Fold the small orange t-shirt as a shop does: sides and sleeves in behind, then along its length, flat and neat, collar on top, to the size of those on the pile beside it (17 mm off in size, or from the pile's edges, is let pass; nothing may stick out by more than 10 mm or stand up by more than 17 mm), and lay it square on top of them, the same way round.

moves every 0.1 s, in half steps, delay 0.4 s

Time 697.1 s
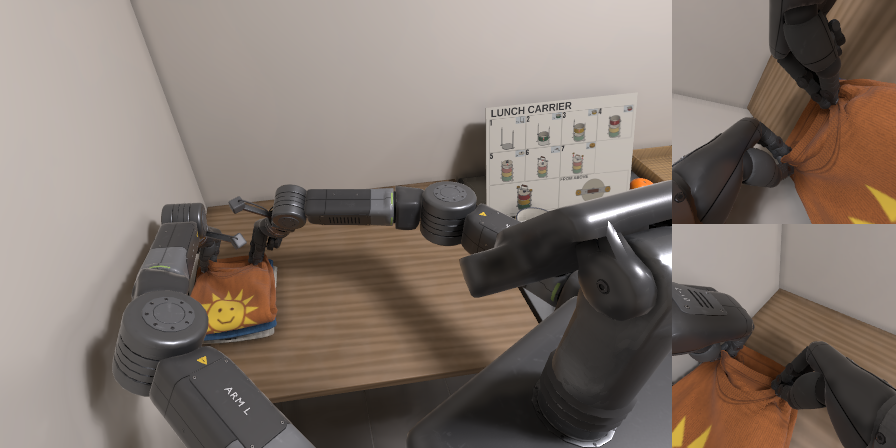C544 R445672405464587467474524593000t514544624i524545624m503547626r490540560l479540554e549622386 L417672401470594484489480403000t514461625i525449626m507448626r490460560l479460554e444603312

Rl500501499
Lr500499499
Rr500501499 Lr500498499
hold
Rr500501500
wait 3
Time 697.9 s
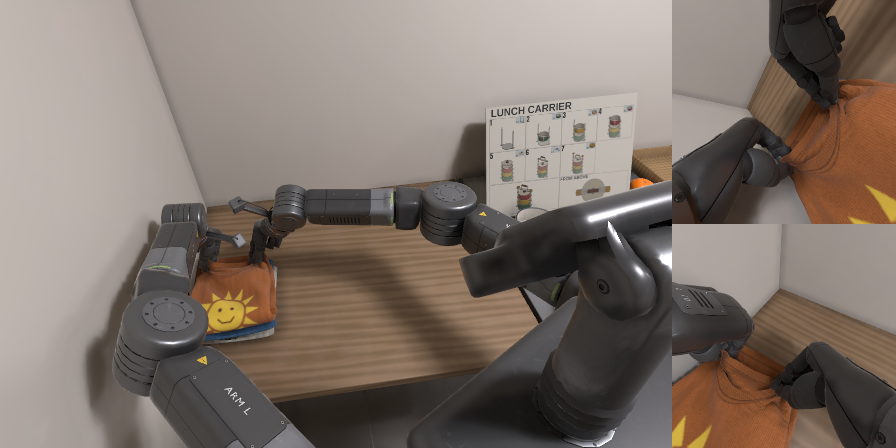C544 R445672405464587467474524593000t514544624i524545624m503547626r490543556l478542551e549622386 L417672401470594484489480403000t514461625i525449626m507448626r490457555l478458551e444603312

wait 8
R503496501 L504496500
R503494501 L504494500
R503492501 L504492500
R503492501 L503492501
R504490502 L503490501
R502490503 L503490501
R503490505 L504490502
R504492502 L504490502
R505492504 L505492504
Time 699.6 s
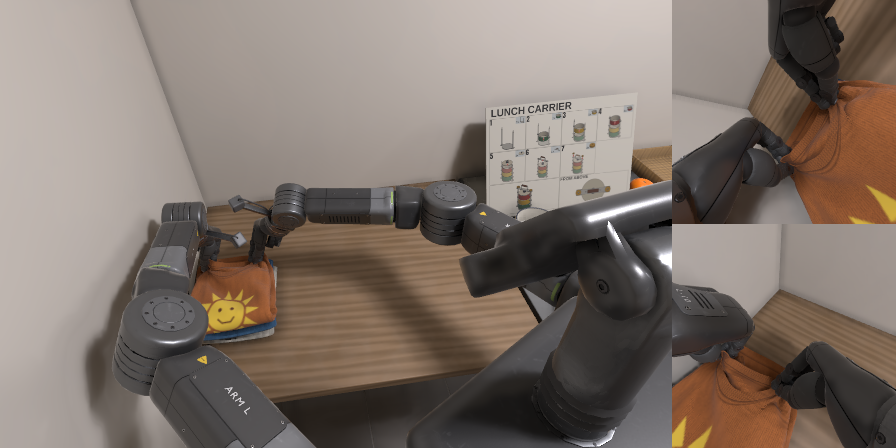C544 R445671405464587467473524593000t514544624i524545624m503547626r490543556l478542551e549622386 L417671401470594484489480403000t514461625i525449626m507448626r490457555l478458551e444602312

R505492504 L505492504
R504492507 L505492504
R504492507 L503492505
hold
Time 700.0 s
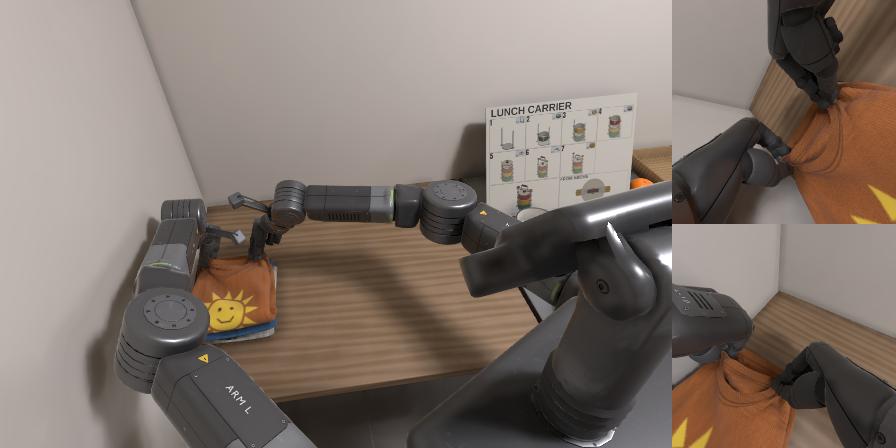C544 R445670406464587467474524593000t514544624i524545624m503547626r490543556l478542551e549621386 L417670402470594484489480403000t514461625i525449626m507448626r490457555l478458551e445602312

R504496502 L504496502
hold
hold
hold
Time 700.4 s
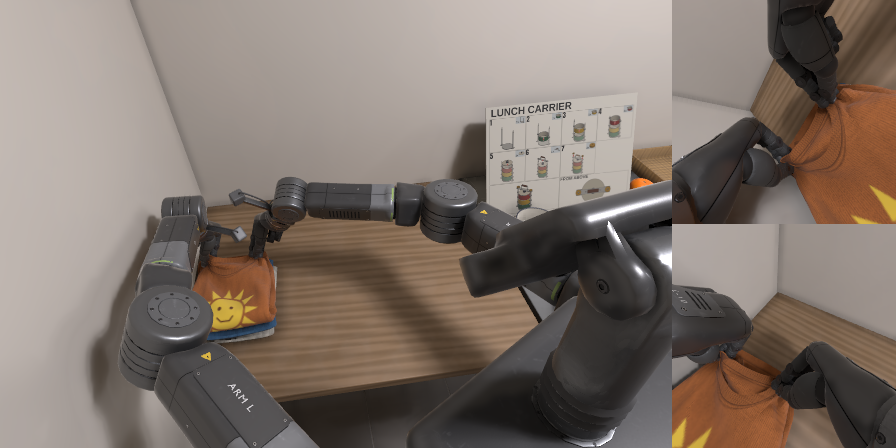C544 R446669408464587467474525593000t514544624i524545624m503547626r490543556l478542551e549621386 L417669403470594484489480403000t514461625i525449626m507448626r490457555l478458551e446602313

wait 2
R503496501
hold
R504498502
R505498504 L504498500
R504498507
